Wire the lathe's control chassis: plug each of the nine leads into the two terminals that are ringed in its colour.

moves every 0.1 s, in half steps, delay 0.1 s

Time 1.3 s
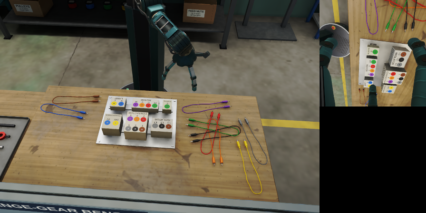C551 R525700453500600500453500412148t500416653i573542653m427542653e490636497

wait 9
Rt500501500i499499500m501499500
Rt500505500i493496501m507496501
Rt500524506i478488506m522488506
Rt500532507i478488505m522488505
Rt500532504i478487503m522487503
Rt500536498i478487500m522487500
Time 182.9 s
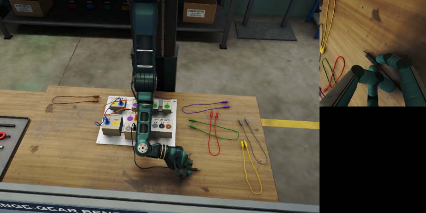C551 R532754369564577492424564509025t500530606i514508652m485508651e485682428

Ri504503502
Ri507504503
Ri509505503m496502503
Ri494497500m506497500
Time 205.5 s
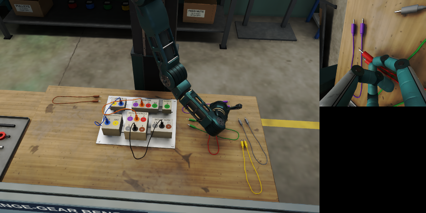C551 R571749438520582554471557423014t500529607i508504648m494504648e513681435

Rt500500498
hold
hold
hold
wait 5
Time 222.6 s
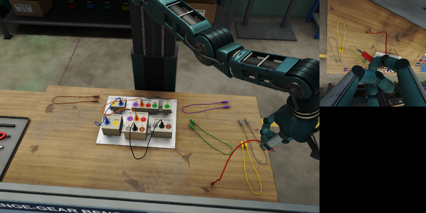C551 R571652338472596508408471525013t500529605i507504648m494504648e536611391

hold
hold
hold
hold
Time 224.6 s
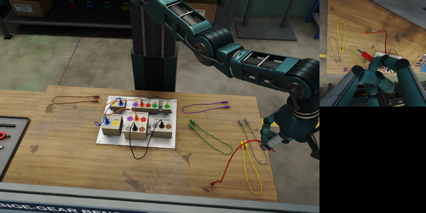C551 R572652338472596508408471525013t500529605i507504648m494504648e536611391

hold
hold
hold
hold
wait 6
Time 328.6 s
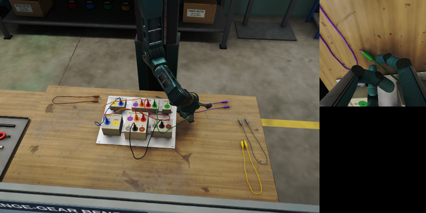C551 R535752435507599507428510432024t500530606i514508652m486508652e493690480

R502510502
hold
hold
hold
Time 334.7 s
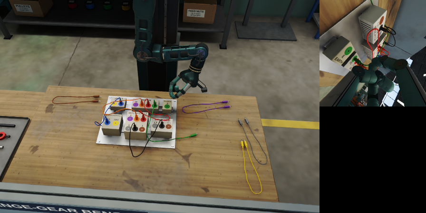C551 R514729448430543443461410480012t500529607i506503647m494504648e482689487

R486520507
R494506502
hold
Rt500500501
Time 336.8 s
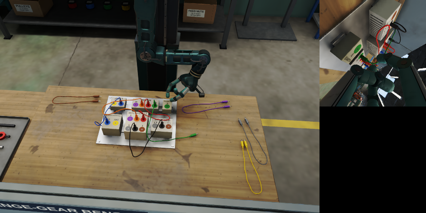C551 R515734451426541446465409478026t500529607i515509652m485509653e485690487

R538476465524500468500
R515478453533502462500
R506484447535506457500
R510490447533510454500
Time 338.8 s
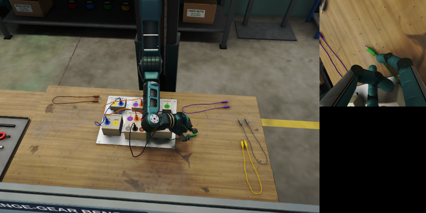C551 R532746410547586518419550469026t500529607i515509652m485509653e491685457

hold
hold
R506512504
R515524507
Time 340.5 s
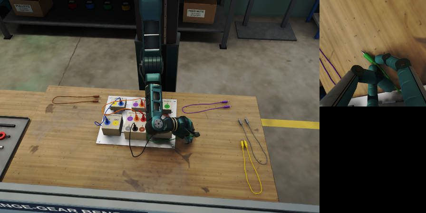C551 R535755411547587517419550470020t500529607i511506651m488507651e492684455

Ri496498497m504498497
Ri497499499m503499499
Ri498499499m502499499
Rm502499500
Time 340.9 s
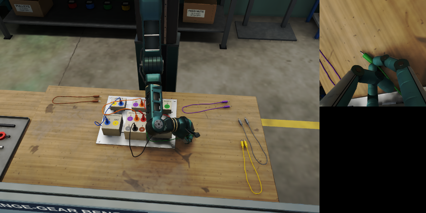C551 R536755411547587517419550470016t500529606i508505649m491505649e492684454

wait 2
Rt500499498i497498498
Ri495497497
Rt500500498i493496496
Ri492495495
Rt500501503
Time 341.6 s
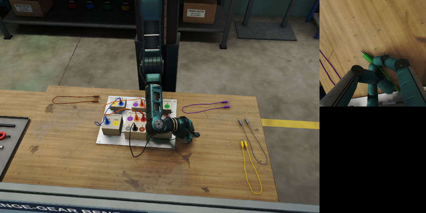C551 R536755411547587517419550470016t500528604i508505649m491505649e492684454

R502506500
R502510500i492495494
hold
R502508500t500500498
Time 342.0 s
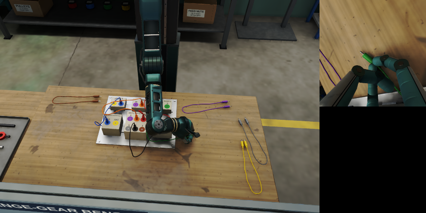C551 R536756411547586517419550470016t500529607i508504649m491505649e492684454

R502494500
R500478500i492496496
R500466500m504498498
R500462500t500500501m507496496
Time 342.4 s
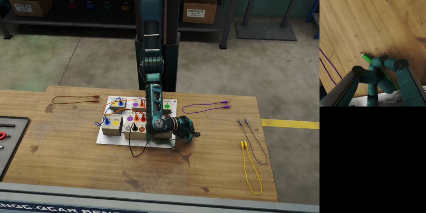C551 R536754411547587517419550470016t500529605i506503647m489506650e492684456

R500476502i493497496m509495495
Rt500500502i493497496m510494495
R500500500i493497496m510494494
Ri493497496m510494494
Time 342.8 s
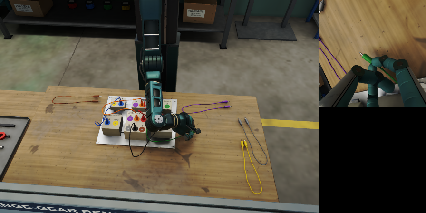C551 R536749411547587517419550470015t500530606i506503648m490506650e492685458

hold
hold
R500482500
R498462502500500502500
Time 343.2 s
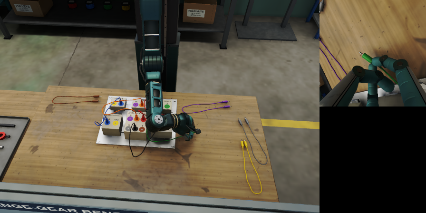C551 R536749411547587517419550470014t500529607i506504648m491505650e492685458

R496440506500498506500
R491428519501498514500
R484436531496500528500
R479456546491504541500
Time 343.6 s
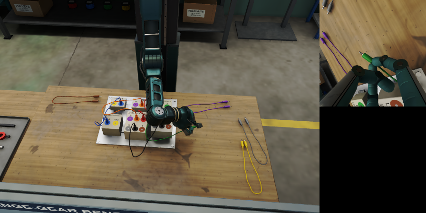C551 R535738413542589518417546469014t500530607i506504648m492505649e492687463

R476468554479504548500
R476472556469500550500
R476476556460490553500
R475480552454480555500
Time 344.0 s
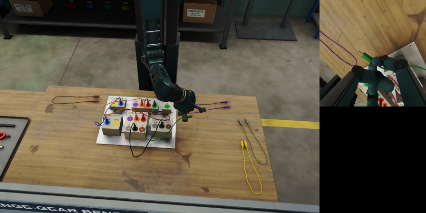C551 R529730423511599503406512467014t500529607i507504649m493504649e493690478

R477482548456472555500
R479484544460470555500
R481488539463472551500
R486490535465476545500
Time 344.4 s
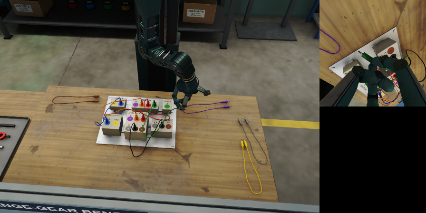C551 R523726432475592470419463455014t500530607i507504649m493504649e487690492

R492492533467480540500
R498492534466482536500
R503492538468486530500
R505492544468488526500
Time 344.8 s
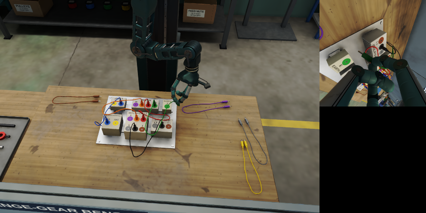C551 R520724439457571444442431458014t500530607i507504649m493504649e478689493

R500496552469492518500
R488506557471496514500
R461532539484504523500
R441556516496512532500
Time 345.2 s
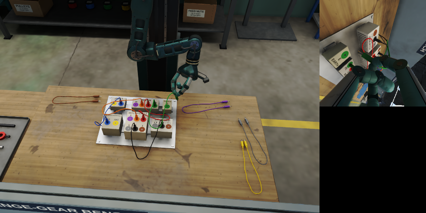C551 R520722449452549427455415472014t500529607i507504649m493504649e474688486

R456560503502512524500
R482550499
R498530500
R500512500502500500500
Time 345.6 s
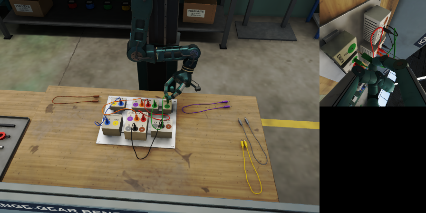C551 R511733451441538429468408477014t500530607i507504649m493504649e474688486

hold
hold
hold
R504502502497500512500
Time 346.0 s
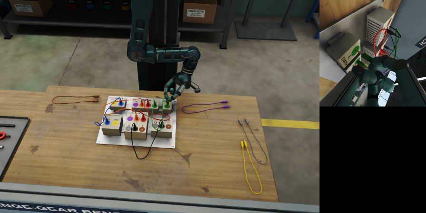C551 R511735451441539430468408477014t500529607i507504649m493504649e474688486

R504504504495500520500
R504506504497500516500
R502508500
R500512500
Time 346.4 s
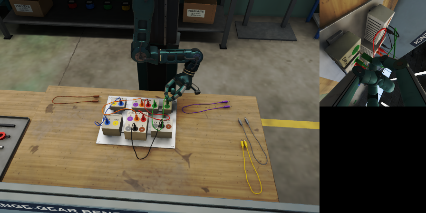C551 R511735451437531429477405479014t500530607i507504649m493504649e478689486

R498514500
R500514500
R500514500
hold
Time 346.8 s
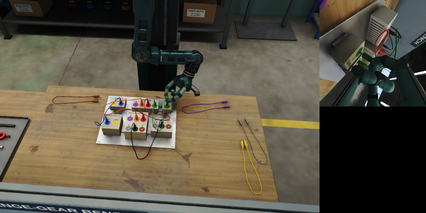C551 R511738451437531429478405479014t500530607i507504649m493504649e479689486

hold
Rt500500498
hold
hold
R502504500
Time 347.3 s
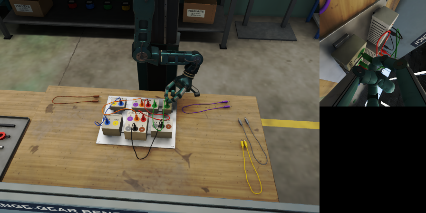C551 R511739451437531429478405479014t500529605i507504649m493504649e479689486

R502506500
Rt500500501
hold
hold
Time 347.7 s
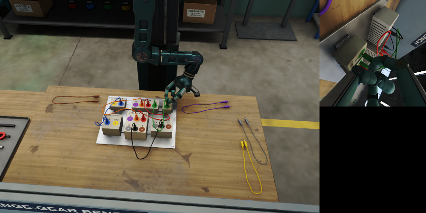C551 R511739451437531429478405479014t500530605i507504649m492504649e480689486

Rt500500501i510506501m491505499
Ri509505499
R500502498t500500499i509505499m491505499
Rt500500498i505503502m496503502
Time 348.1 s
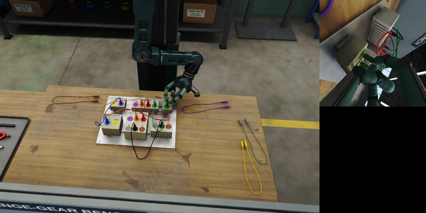C551 R511739451437531429477405478022t500529607i512507649m488507648e480689486

Ri501500504m500500504
Ri498499503m503498503
Rt500500501i497498502m503498503
hold
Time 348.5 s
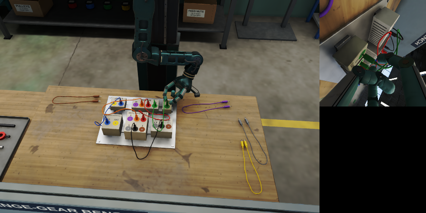C551 R511739451437531429477405478028t500530604i516509652m484509651e479689486

Rt500500502
hold
hold
R496496498
R494492496
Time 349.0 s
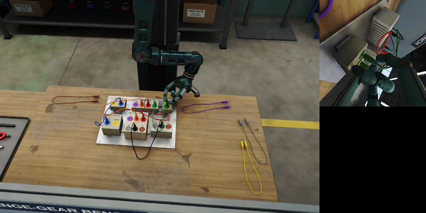C551 R511739451437531429477405478024t500530607i514508652m486508653e479689486

R494494496
hold
hold
hold
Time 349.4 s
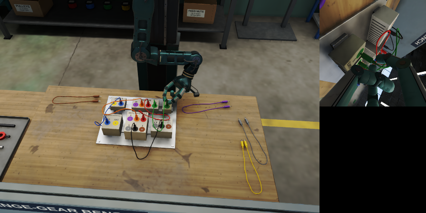C551 R510738450437531429477405478024t500530607i514508652m486508653e478689486

Ri483490490m517490490
Ri482490489m518490489
Ri482490488m518490488
Ri483490487m517490487
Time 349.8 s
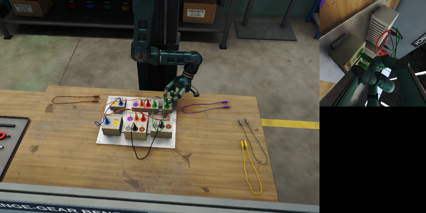C551 R510738450437531429477405479016t500530607i508505650m492505650e478689486

hold
Rt500500499
Rt500500498
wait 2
R500506500
R500512500
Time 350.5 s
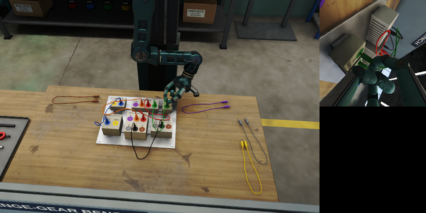C551 R510738450437531429477405479015t500530605i508505649m492505649e478689486

R500522500
R500528498
R502522500
Rt500500501
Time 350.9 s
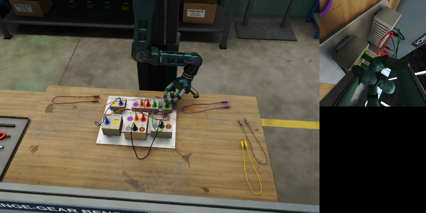C551 R510741450437530429478405480015t500530605i507504648m492504649e479689486

R500506498t500500499
R500498498
R500498498
Rt500500501
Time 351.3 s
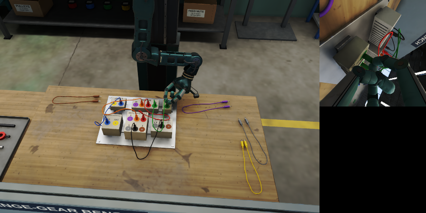C551 R510740451437531429478405479014t500530604i507504648m492504649e479689486

hold
hold
Rt500500502i510506501m490506501
Ri509505499m491505499
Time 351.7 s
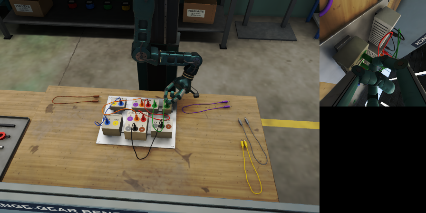C551 R510740451437531429477405479014t500530605i507504648m493504649e479689486

Ri509505499m491505499
Ri507504502m493504502
Rt500500498i501501504m499501504
Ri497498503m503498503
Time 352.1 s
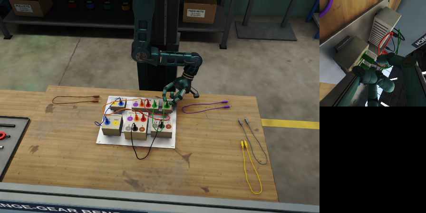C551 R510740450437531429477405478029t500530607i517510648m483510649e479689486

Ri497498502m504498502
Ri498499502
Rm501499501
Rt500500501
Rt500500502
hold
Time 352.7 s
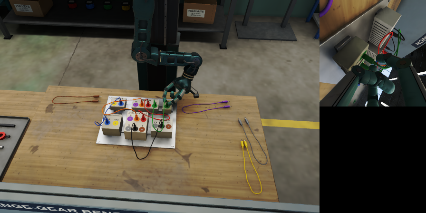C551 R510740450437531429477405478025t500530606i514508653m486508652e479689486

R502498502
R511490511
R524480524
R546466533501498492500
R568456533505498484500
